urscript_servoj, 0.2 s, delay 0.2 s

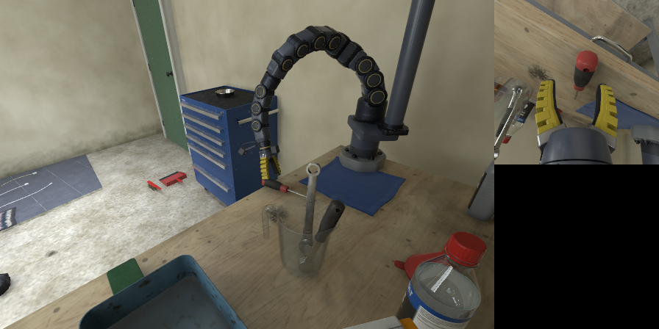R joints 5 18 -20 24 -109 -18 -5, 356 177 56, -22 40 -89, -46 -85 -27, 58. Camera 342 891 496, 12 -87 -49, -99 -10 -6
servoj([0.0857, 0.3208, -0.3499, 0.4107, -1.9067, -0.3073, -0.0802])
rq_move(87)

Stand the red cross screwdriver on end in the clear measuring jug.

servoj([0.0971, 0.3500, -0.3555, 0.4020, -1.9000, -0.2852, -0.0982])
rq_move(91)
